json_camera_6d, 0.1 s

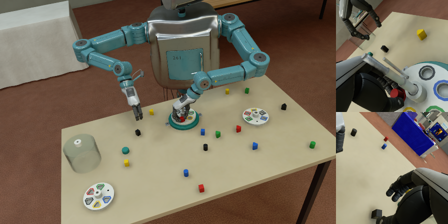R -144 9 1314, 11 76 64, 27 60 -76, 42, tips 16 18 124, 24 75 125, 7 75 125. L 68 28 1354, 10 77 63, 95 -26 16, 14, tips 15 -32 124, 23 -61 125, 7 -61 125. Base. Camera 941, -10 -76 -64
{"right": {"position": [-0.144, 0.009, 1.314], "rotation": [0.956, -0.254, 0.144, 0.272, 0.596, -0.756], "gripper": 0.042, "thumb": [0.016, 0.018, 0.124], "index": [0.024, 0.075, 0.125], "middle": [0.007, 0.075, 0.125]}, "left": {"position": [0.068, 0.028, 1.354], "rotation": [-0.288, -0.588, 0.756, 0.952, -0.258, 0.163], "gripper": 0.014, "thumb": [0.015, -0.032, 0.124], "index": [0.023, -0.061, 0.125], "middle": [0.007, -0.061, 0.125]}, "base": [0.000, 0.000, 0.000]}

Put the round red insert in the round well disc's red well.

{"right": {"position": [-0.143, 0.010, 1.314], "rotation": [0.956, -0.254, 0.144, 0.272, 0.596, -0.756], "gripper": 0.040, "thumb": [0.015, 0.020, 0.124], "index": [0.024, 0.074, 0.125], "middle": [0.007, 0.074, 0.125]}, "left": {"position": [0.068, 0.028, 1.354], "rotation": [-0.288, -0.588, 0.756, 0.952, -0.259, 0.162], "gripper": 0.000, "thumb": [0.016, -0.040, 0.122], "index": [0.023, -0.057, 0.124], "middle": [0.006, -0.057, 0.123]}, "base": [0.000, 0.000, 0.000]}
